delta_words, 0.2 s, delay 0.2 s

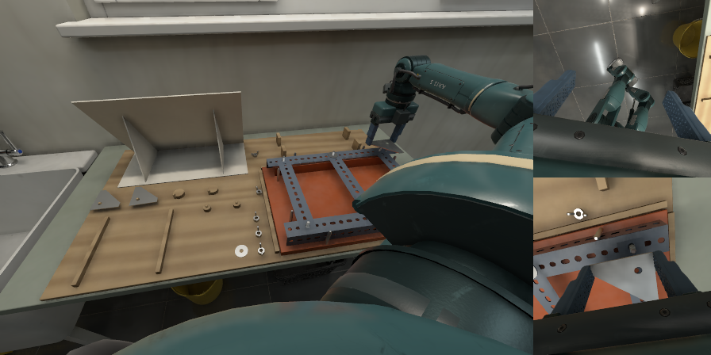R 370 366 571, 1 100 0, 99 -1 16, 75. L -441 198 -119, 0 100 1, 22 -1 98, 110. Base. Head -39 43. Camera 487, 0 68 73, 100 0 0

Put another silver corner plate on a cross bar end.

R left 3 down 10 away 9 tipaway 0 close 10 L right 0 B500500500
